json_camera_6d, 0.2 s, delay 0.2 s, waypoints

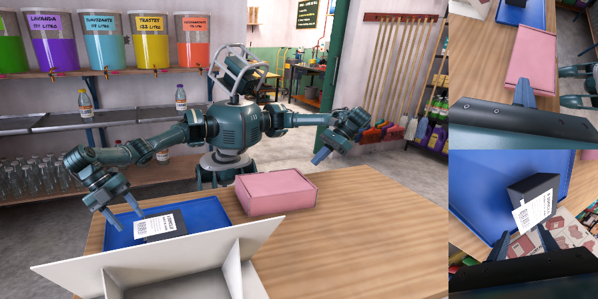R -261 193 721, 57 81 15, 81 -58 5, 56. L 326 43 936, -66 74 16, -23 -40 89, 0. Base. Camera 1429, 0 -92 -40
{"right": {"position": [-0.261, 0.193, 0.721], "rotation": [-0.130, -0.095, 0.987, 0.814, -0.579, 0.051], "gripper": 0.056}, "left": {"position": [0.326, 0.043, 0.936], "rotation": [-0.716, -0.548, -0.432, -0.231, -0.399, 0.888], "gripper": 0.000}, "base": [0.000, 0.000, 0.000]}

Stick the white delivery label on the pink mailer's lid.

{"right": {"position": [-0.241, 0.213, 0.736], "rotation": [-0.132, -0.093, 0.987, 0.813, -0.580, 0.054], "gripper": 0.056}, "left": {"position": [0.325, 0.043, 0.936], "rotation": [-0.726, -0.537, -0.430, -0.232, -0.397, 0.888], "gripper": 0.000}, "base": [0.000, 0.000, 0.000]}
